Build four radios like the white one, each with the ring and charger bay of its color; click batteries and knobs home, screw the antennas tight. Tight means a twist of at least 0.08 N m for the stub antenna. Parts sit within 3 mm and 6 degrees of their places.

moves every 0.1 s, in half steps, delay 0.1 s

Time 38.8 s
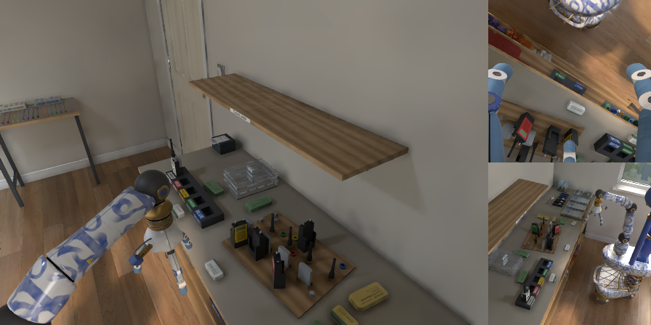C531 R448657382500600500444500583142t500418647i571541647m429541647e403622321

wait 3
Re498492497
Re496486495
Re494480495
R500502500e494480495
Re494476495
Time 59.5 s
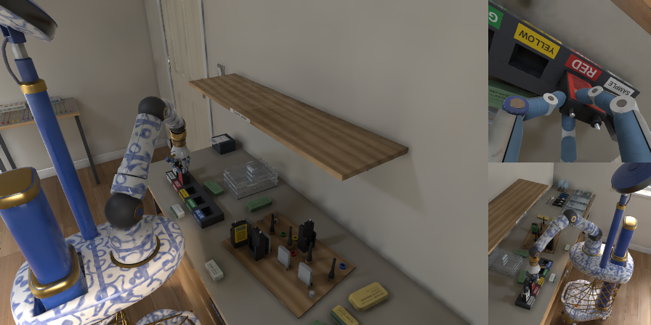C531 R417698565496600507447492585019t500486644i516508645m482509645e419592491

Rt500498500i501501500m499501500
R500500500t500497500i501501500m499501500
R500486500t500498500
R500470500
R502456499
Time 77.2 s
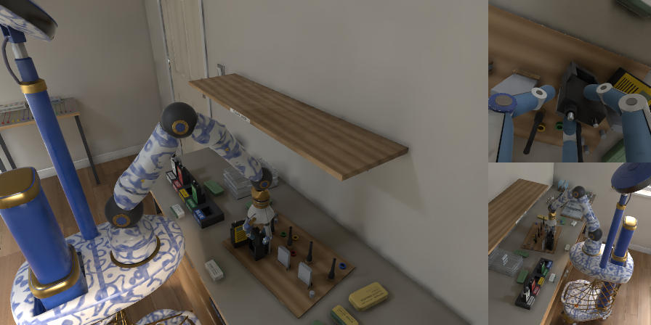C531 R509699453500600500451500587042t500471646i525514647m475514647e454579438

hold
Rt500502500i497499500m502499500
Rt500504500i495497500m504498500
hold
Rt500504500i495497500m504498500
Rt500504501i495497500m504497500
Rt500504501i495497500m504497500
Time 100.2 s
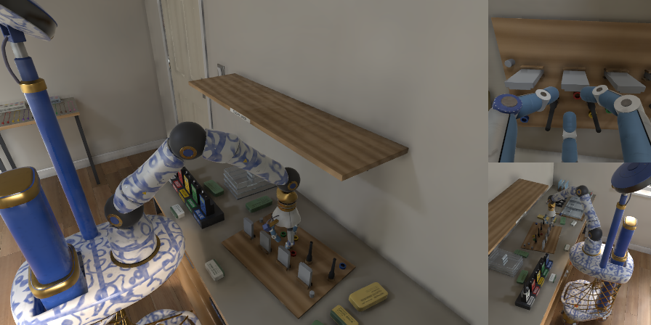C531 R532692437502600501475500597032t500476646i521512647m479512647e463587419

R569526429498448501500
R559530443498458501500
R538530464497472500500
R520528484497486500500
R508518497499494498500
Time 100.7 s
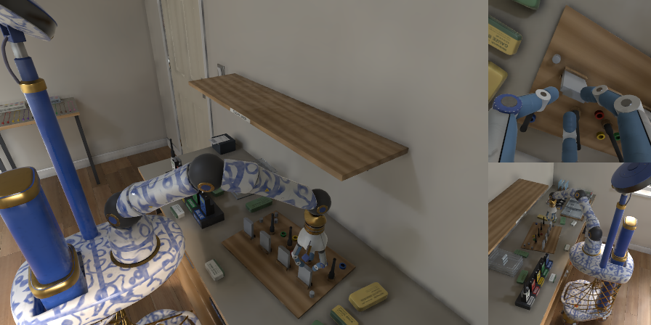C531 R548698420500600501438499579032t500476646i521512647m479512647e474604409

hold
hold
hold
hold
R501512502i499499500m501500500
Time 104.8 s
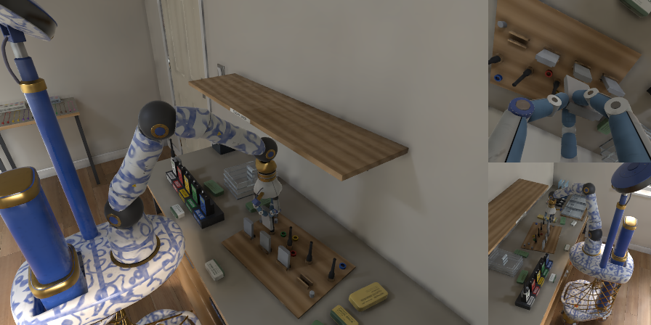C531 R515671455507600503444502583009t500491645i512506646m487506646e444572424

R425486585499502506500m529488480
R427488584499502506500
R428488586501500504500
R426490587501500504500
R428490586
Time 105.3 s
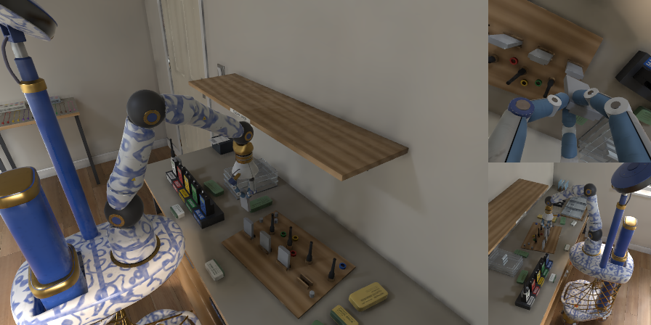C531 R495668477504600502445501584009t500491644i512506646m487507646e435568432

R428490586502502503500e491500517
R428490586504502505500
R427490584t500515491i471490481
R425490585501500504500
R428492586
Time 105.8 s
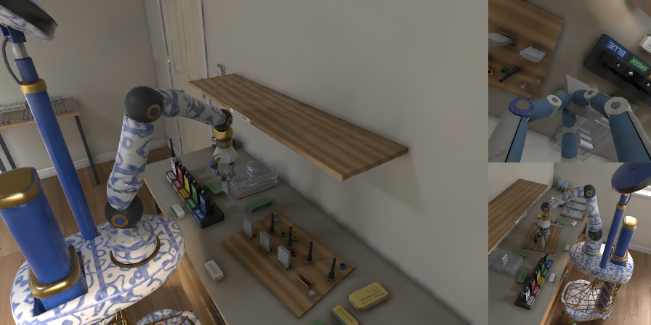C531 R476666500502600503446499584009t500491644i512506646m487507646e432568438

R428492586502502503500
R428494586502502503500m530488479
R427496584502500503500
R428498586502500503500
R428502586502500503500
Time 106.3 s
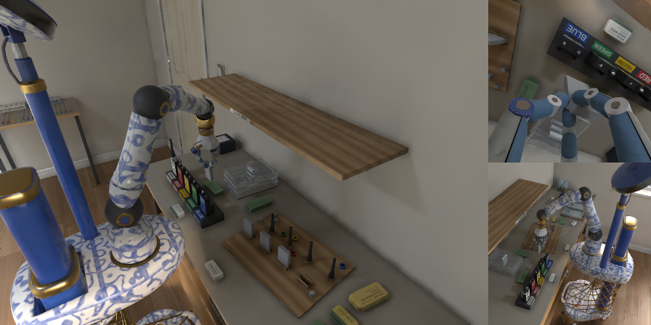C531 R456664522500600503447497585009t500491644i512506646m487507646e434571448

R427508584502500503500
R430516579502502503500
R440524569t500514492m530489480
R456532551
R472538532
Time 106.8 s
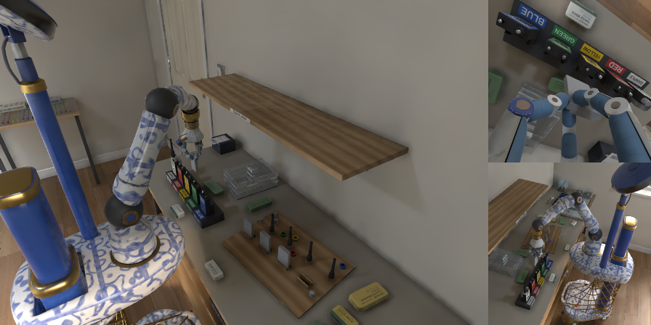C531 R438667543498600504448496585009t500491644i512506646m487507646e437578464

R485538517
R495528507501500502500
R500514500
hold
hold
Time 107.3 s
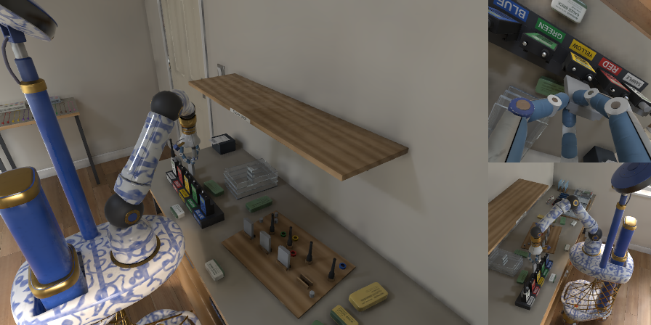C531 R434675548497600504448495585009t500491644i512506646m487507646e438582470

hold
R500498500
hold
R502504499504502502500
R503510498505504503500t500513493i471491481m530489479
R502518496502504503500
R499526498
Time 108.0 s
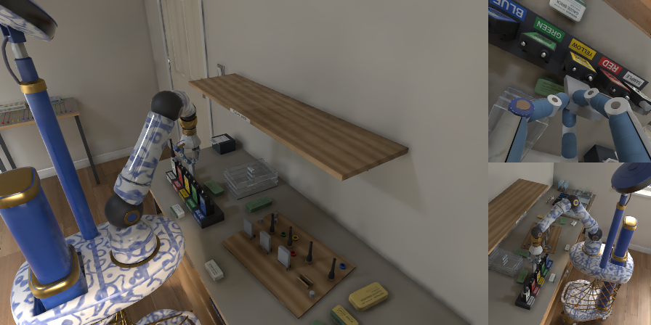C531 R434676548496600506450492586009t500491645i512506646m487507646e438581469

R497532500
R499532498
R499528498
R499522498
R499512498
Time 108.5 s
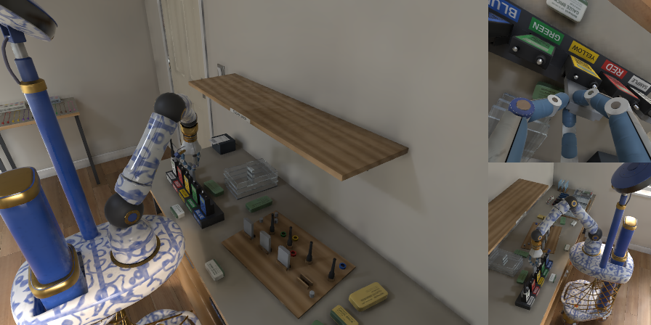C531 R434684548495600506450492586009t500491645i512506646m487507646e440584472

hold
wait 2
R500500500
R500504500
R500508500t500512493m531489478
R500510500
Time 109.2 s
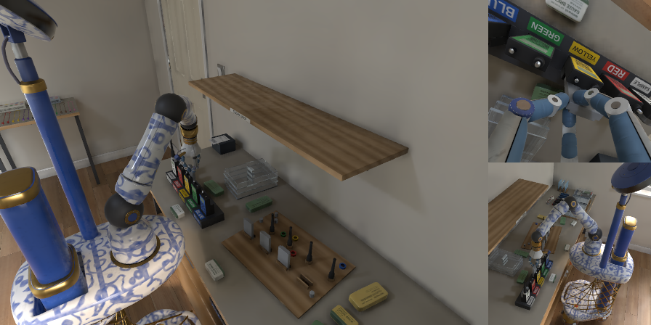C531 R434686547495600506450492586009t500491645i512506646m487507646e440584473

R499510498
R499512498
R500512500
R500510500
R500510500
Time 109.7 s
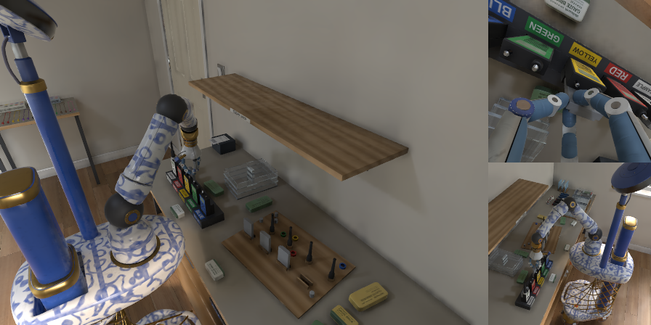C531 R434689547495600506450492586009t500491645i512506646m487507646e440585474

R499510498
R500510500
R500508500
R500504500t500511494i470492481m531490478
hold
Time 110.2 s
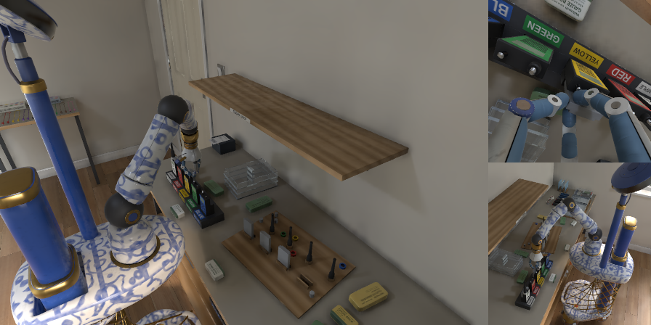C531 R434692547495600506450492586009t500491645i512506646m487507646e441586475

hold
R500502500501502502500t500506497i484495492m517494491
Rt500500499i500499500m501500500
Rt500499500i501500500m499500500
Rt500498500i501501500m499501500
Rt500498500i501501500m499501499
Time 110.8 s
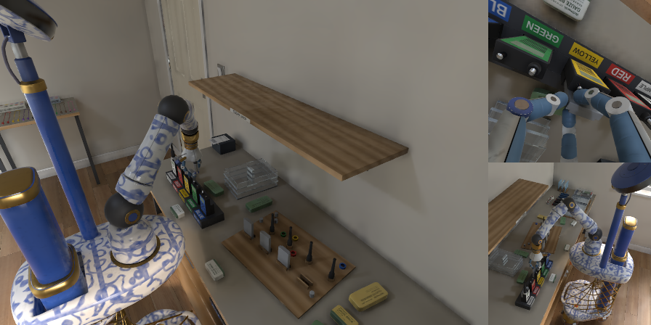C531 R434692547495600507451491587013t500489645i513506647m485507647e441586475

R500500500t500497500i502502500m499502499
R500492500t500494500i505504500m497503499
R500482500500498500500t500494501i506504500m497503500
R500474500t500495501
R500472500t500497501i502501500m500500501
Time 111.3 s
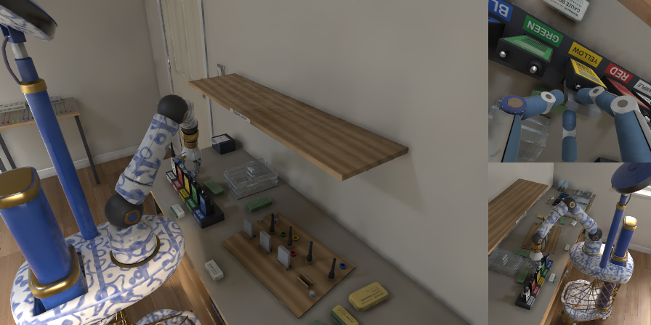C531 R434690547495600507450491586023t500482645i518510646m482510646e441586474

R500480500t500498501i500500501
hold
hold
Ri499500500
R500500500499502498500t500503500i497498500m503498500
R498500504497516500500t500505500i495497500m505497500
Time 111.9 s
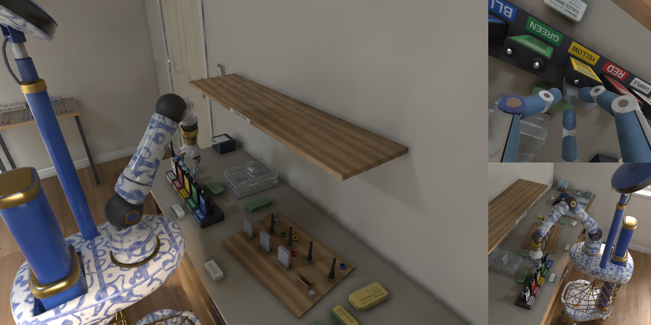C531 R434687547495600507450491586025t500480647i518510647m482510647e440584473

R497500510494530499500t500505500i495497500m505497500
R496500514493546498500t500505500i494497499m506497499
R495500517492558496500t500505500i494497499m506497499e480510526
R494498518492556496500t500505500i495497500m505497500
R497500515493546495500t500505500i496497500m504498500
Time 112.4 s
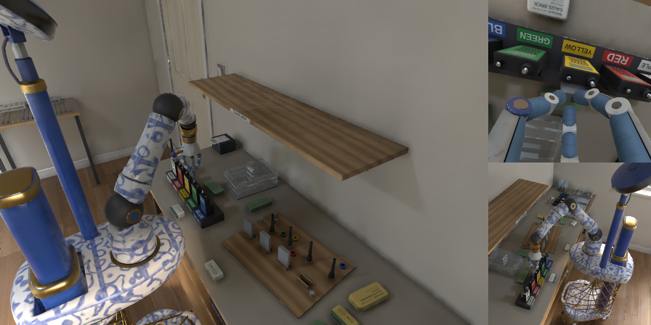C531 R433687550498600503480497598010t500487647i511507647m489506647e437586477

R498502507496526498500t500505500i496497500m504498500
R498506501t500505500i495497500m505497500
R500510500t500501499i498499499m502499499
R500514500502500499500t500505498i494497497m506496497
R500520500t500513493i484491490m516491490
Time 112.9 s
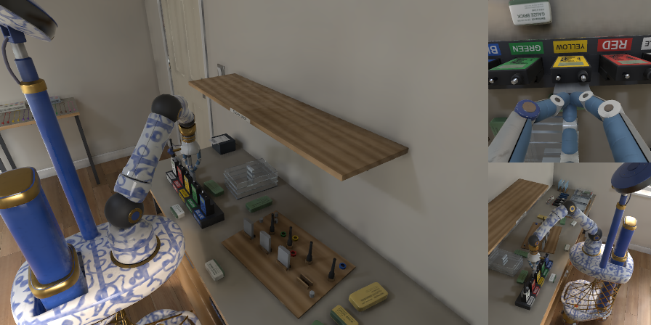C531 R433688552499600500501500600000t500492647i507504647m493504648e434587480

R500522500t500529480i466481469m534480468
R500522500t500540464i456475443m544475442
R502526499t500541460i456474437m544474436
R502530499t500539462i457475439m543475438
R500528500t500537465i458475444m542475443
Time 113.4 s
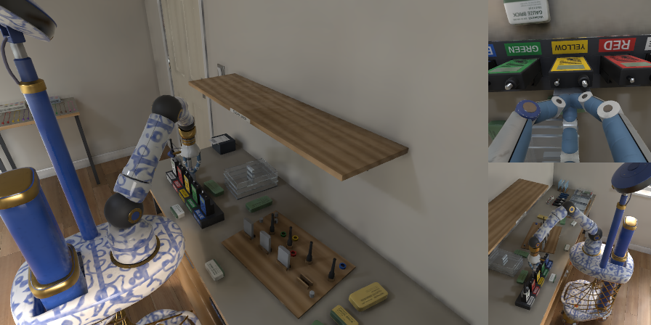C531 R432692552500600500501500600000t500495645i505503646m496503646e435589482

R500524500t500538465i457475443
R501520502t500538464i457475442m543475441
R500520500i457475441m543475440
R500524500t500539463i457475440m543474439
hold
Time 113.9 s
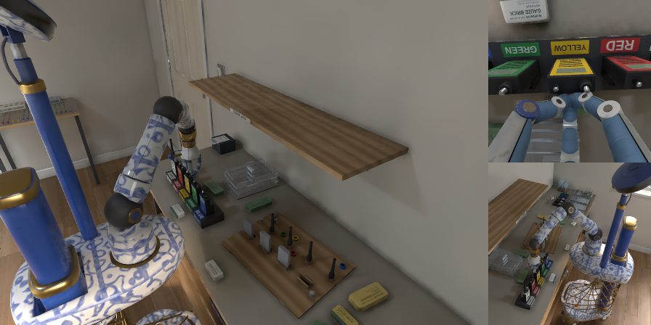C531 R432694552500600501501499600000t500495645i505503645m496503646e435590483

R501524502
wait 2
R501510502i457475441m543475440
R501494502t500529476i465480461m535479460
R501474502t500505494i489494489m511493489
R502456496t500485501i511506500m488506500
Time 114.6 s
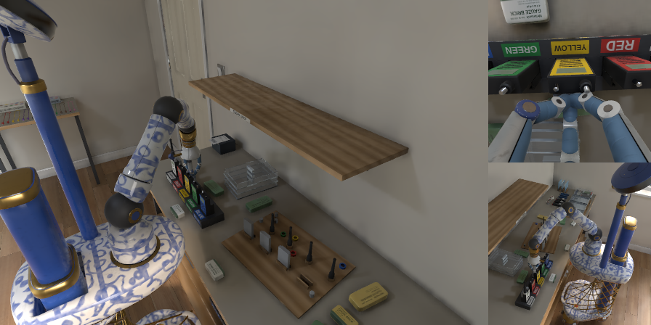C531 R433694552500600500501500600000t500495645i505503646m496503646e435590482

R508452488500498500500t500484502i514508501m486508501
R519456479500496500500
R537466460500492500500
R552474440500490500500
R564484426498488501500t500499500
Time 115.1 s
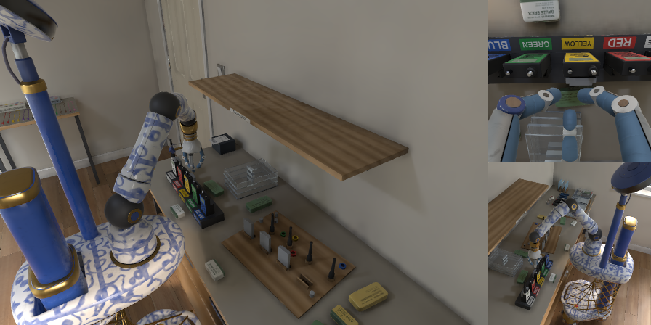C531 R437683548500600501498499600026t500479647i518510646m482510646e435583475

R572492420498486501500
R575500417500484500500
R576504416499484498500
R576506416499486498500
R575508415497486500500
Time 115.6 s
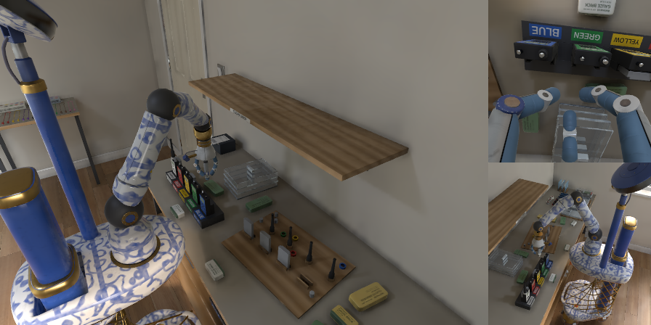C531 R455682527500600501485499599028t500478647i519511646m481511647e439576459

R575508415498484501500
R575508417500484500500
R575508417499486498500e522496454
R575510415499486498500e523500456
R575512415499484498500
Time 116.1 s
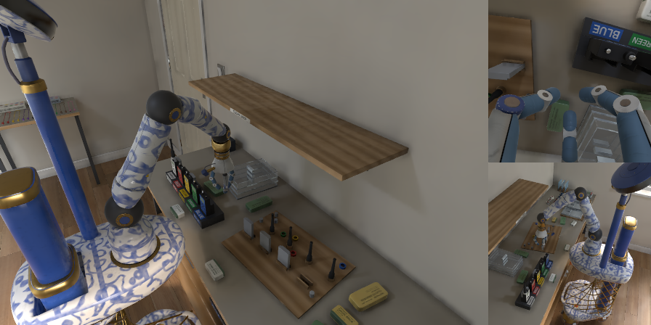C531 R475684505500600501472499596028t500478647i519511646m481511647e443574447

R575510417499484498500
R575510417499486498500
R576512416500486500500
R574512416500486500500
R573510416499486498500
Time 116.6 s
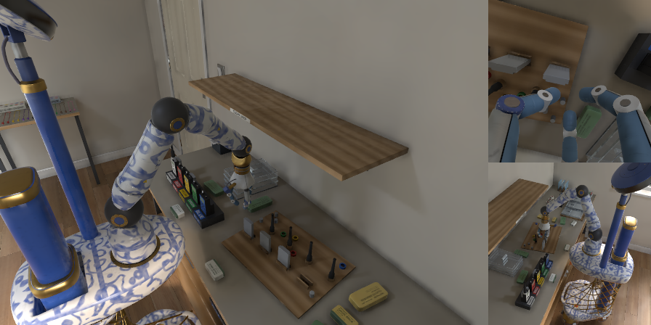C531 R495687483500600501459499591028t500478647i519511646m481511647e449576436

R575512417499484498500
R576514416499484498500
R574516416499486498500
R573516416499486498500
R573520419500486500500
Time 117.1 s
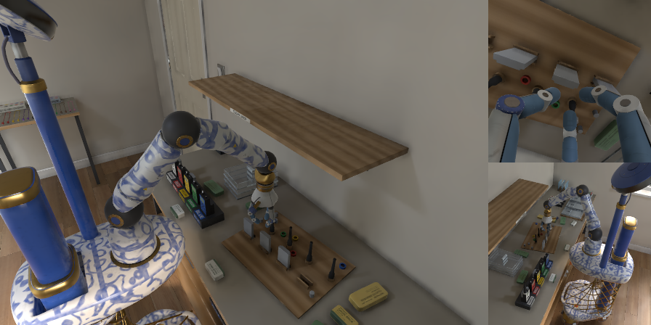C531 R514690460500600500447500585028t500478647i519511646m481511647e458582425

R572524420500486500500
R562530430499488498500
R548532444499490498500
R531534465499494498500
R516530482
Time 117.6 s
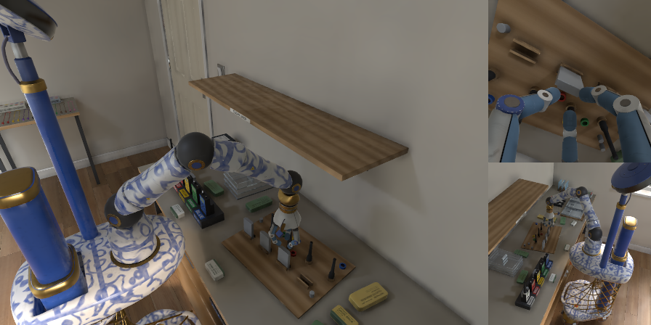C531 R531697441499600500437499578028t500478647i519511646m481511647e467592416

R506518495
R500506500
hold
hold
R500512500t500498500i501501500m498501500
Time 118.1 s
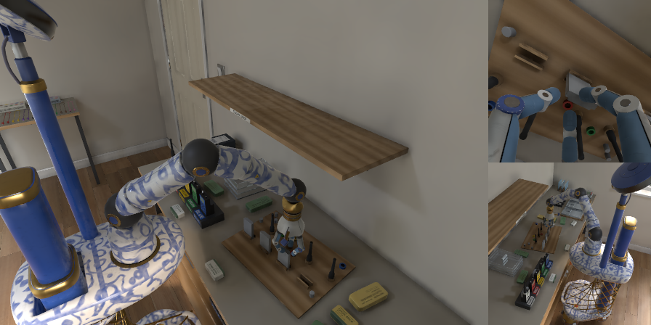C531 R533701439500600500437500577028t500478647i519511646m481511647e470595415

R500526500500498500500
R500530500t500499500
R498526501
R498516501
hold
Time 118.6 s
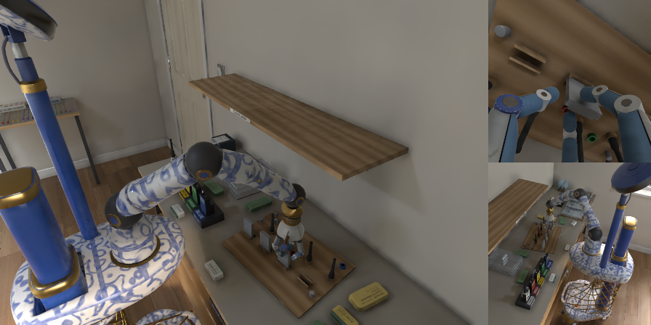C531 R533707439499600500436500577031t500477647i520512646m480512647e472598415

hold
hold
Rt500505500i496498500m504497500
hold
Rt500505500i496498500m504497500
Rt500505500i496497500m505497500
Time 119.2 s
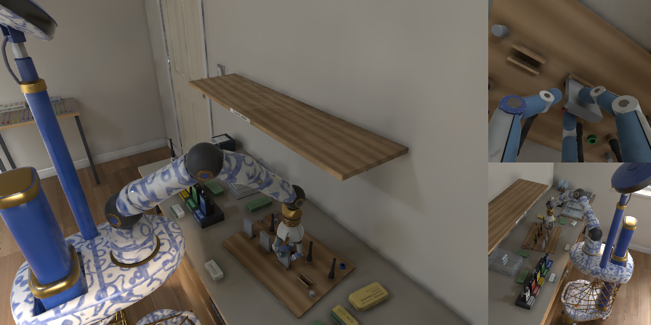C531 R533707439500600500436500577024t500481647i517510647m482510647e472598415

Rt500505500i496497500m505498500
Rt500505500i496497500m505498500
Rt500505500i498499500m501500500
Rt500505500i500501500
Rt500504498i493497497m507496497
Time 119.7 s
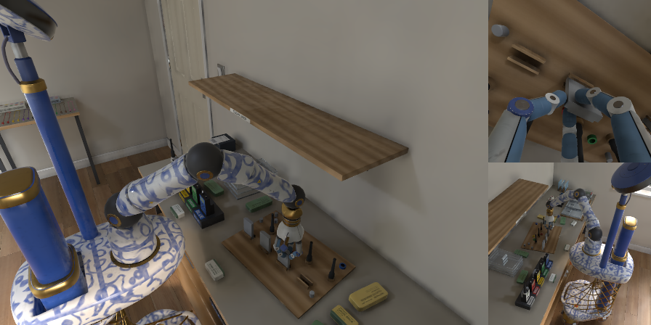C531 R533707439500600500436500577015t500487647i515508647m486508648e472598415

Rt500511493i483490490m518490489
Rt500517489i474485482m527485482
Rt500519488i473485480m528485480
R500492500t500518489i473486481m527486481
R500478500
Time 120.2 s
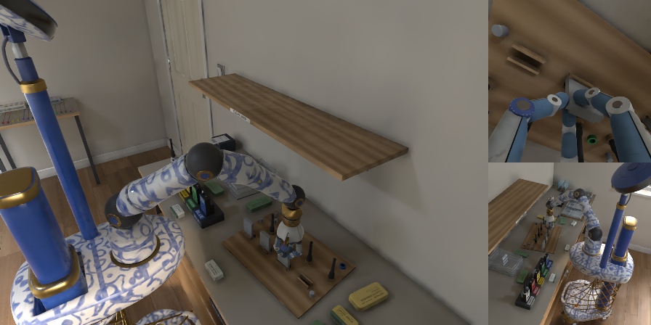C531 R533707439500600500436500577009t500490645i513506646m488506646e472598415

R498460501t500517490
R497444502502502499500i473487482
R486430508500502497500
R474418518502502496500
R458414534502504496500
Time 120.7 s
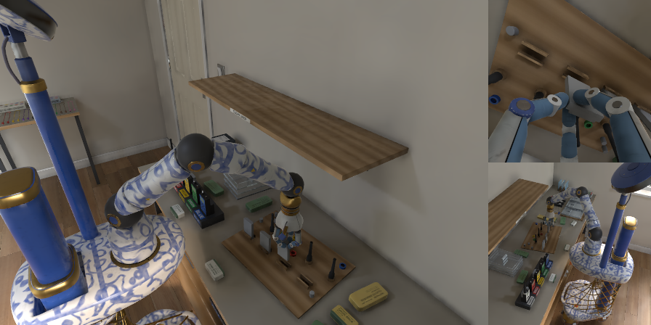C531 R532694440501600500437501577009t500490645i513506646m488506646e467591415

R446420548502506499500e441446516
R437432563500506500500e443452522
R429448572501504502500
R424462578501504502500m527488482
R423472580501504504500
